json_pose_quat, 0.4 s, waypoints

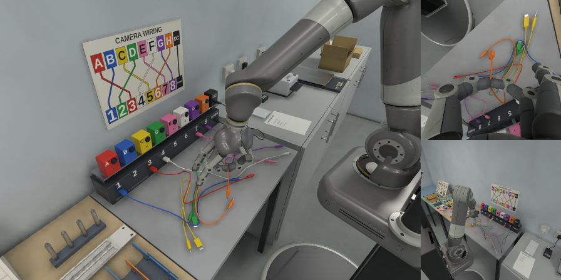R 385 307 1018, 10 3 -99, 45 89 7, 0, tips 0 -11 158, 30 95 176, 0 7 160, -30 94 176. Base. Camera 1 725 1558, 59 -54 -60, -67 -75 1
{"arm": {"position": [0.385, 0.307, 1.018], "rotation": [0.044, 0.235, 0.971, 0.027], "gripper": 0.000, "thumb": [0.000, -0.011, 0.158], "index": [0.030, 0.095, 0.176], "middle": [0.000, 0.007, 0.160], "ring": [-0.030, 0.094, 0.176]}, "base": [0.000, 0.000, 0.000]}

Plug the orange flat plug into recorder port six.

{"arm": {"position": [0.397, 0.227, 0.992], "rotation": [0.036, 0.000, 0.999, 0.035], "thumb": [0.000, -0.002, 0.152], "middle": [0.000, -0.007, 0.151], "ring": [-0.030, 0.095, 0.176]}}
